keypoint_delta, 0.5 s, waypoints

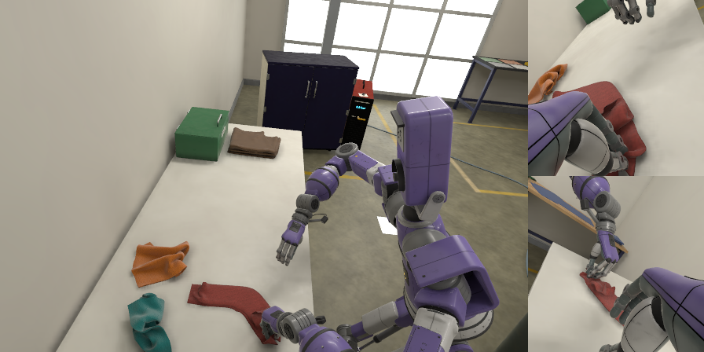R 171 908 855, -16 94 -30, -44 -34 -83, 36, tips 15 21 124, 21 72 125, 4 72 125, -13 72 122. L 121 975 606, 0 100 0, 52 0 -86, 0, tips 15 -38 125, 21 -51 126, 6 -51 125, -12 -47 122. Base. Camera 991, 5 54 84, 100 -9 0

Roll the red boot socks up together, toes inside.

R500500500501502504497499496t500500500i499500500m500500500 L495489509508497484508500484t505460479i497523489m499511494r500500500 B500500500
